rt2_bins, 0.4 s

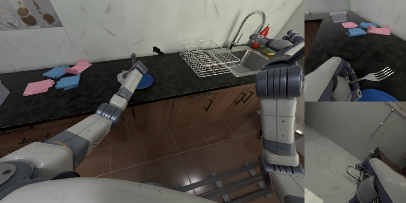R 597 -299 1284, 97 22 8, 22 -97 4, 96, tips 15 -12 123, 21 106 124, 4 106 125, -13 107 122, -28 104 102. L 730 335 904, 51 23 -83, 42 -91 1, 0, tips 18 -35 106, 19 -54 108, 6 -44 67, -10 -42 60, -21 -40 54. Base. Camera 127 14 1422, 64 12 -76, 19 -98 0

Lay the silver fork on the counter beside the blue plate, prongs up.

0 128 128 128 128 128 128 0 128 128 128 128 128 128 128 128 128 128 128 128 128 128 128 128 128 128 128 128 128 255 128 128 128 128 128 128 128 128 128 128 128 128 128 128 128 168 40 128
